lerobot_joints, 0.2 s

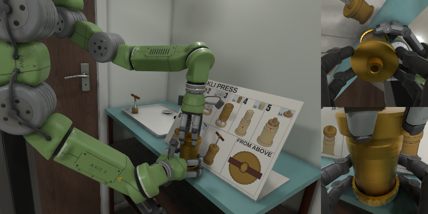R joints 3 -7 -9 74 -88 57 130, 463 -35 30, 71 68 -18, 69 -72 0, 52, tips 19 -33 147, 18 35 146, -18 42 146, -18 -40 146. L joints -31 -6 60 40 141 116 -126, 463 -35 109, -1 0 -100, -48 -88 0, 58, tips 20 36 146, 18 -38 147, -18 -36 147, -18 37 147. Torso joints 843. Base. Camera 219 -666 411, 21 93 -29, 98 -20 5
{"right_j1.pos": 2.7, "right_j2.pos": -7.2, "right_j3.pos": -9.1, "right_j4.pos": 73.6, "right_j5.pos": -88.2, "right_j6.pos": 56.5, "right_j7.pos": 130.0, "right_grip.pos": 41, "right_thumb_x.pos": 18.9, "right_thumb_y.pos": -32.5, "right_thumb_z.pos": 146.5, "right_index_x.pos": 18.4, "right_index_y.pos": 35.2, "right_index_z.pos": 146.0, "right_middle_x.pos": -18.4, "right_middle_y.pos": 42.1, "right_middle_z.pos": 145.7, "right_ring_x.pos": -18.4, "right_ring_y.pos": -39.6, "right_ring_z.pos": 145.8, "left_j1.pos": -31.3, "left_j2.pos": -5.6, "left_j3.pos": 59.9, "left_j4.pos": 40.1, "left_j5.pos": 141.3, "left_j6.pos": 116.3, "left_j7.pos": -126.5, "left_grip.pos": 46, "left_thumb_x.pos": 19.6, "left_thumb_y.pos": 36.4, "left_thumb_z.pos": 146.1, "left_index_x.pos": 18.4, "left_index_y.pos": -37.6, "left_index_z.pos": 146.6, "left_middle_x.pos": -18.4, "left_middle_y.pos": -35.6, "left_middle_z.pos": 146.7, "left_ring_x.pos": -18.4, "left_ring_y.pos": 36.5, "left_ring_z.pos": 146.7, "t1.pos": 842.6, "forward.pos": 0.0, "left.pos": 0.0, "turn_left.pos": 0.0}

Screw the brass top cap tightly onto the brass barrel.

{"right_j1.pos": 3.3, "right_j2.pos": -6.7, "right_j3.pos": -9.2, "right_j4.pos": 73.1, "right_j5.pos": -89.5, "right_j6.pos": 58.2, "right_j7.pos": 129.7, "right_grip.pos": 29, "right_thumb_x.pos": 18.7, "right_thumb_y.pos": 0.4, "right_thumb_z.pos": 134.6, "right_index_x.pos": 17.4, "right_index_y.pos": -11.8, "right_index_z.pos": 125.1, "right_middle_x.pos": -19.4, "right_middle_y.pos": -7.8, "right_middle_z.pos": 126.9, "right_ring_x.pos": -19.4, "right_ring_y.pos": 8.5, "right_ring_z.pos": 127.7, "left_j1.pos": -31.3, "left_j2.pos": -5.4, "left_j3.pos": 59.9, "left_j4.pos": 40.0, "left_j5.pos": 141.3, "left_j6.pos": 116.2, "left_j7.pos": -127.0, "left_grip.pos": 34, "left_thumb_x.pos": 19.1, "left_thumb_y.pos": 32.4, "left_thumb_z.pos": 145.6, "left_index_x.pos": 18.9, "left_index_y.pos": -30.1, "left_index_z.pos": 145.6, "left_middle_x.pos": -17.9, "left_middle_y.pos": -30.1, "left_middle_z.pos": 145.7, "left_ring_x.pos": -17.9, "left_ring_y.pos": 29.5, "left_ring_z.pos": 145.7, "t1.pos": 842.6, "forward.pos": 0.1, "left.pos": 0.0, "turn_left.pos": 0.0}
